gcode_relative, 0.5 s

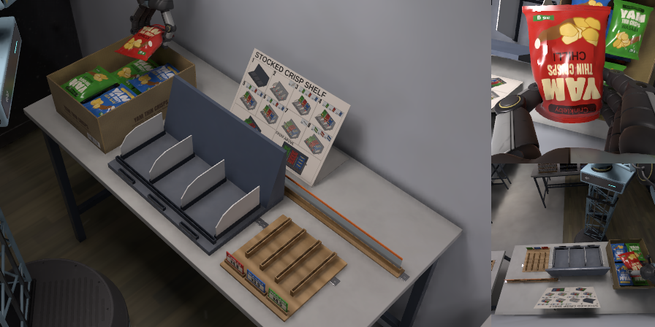R 524 564 242, -22 -33 -92, -70 71 -8, 75, tips 0 -52 176, 30 47 178, 0 46 178, -30 45 178. Base. Camera 553 -1256 1472, 11 69 -72, 99 -16 0

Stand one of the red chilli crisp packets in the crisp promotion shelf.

G91 G1 X24.0 Y-96.1 Z20.6 A10.9 B-7.6 C17.3 S73.6
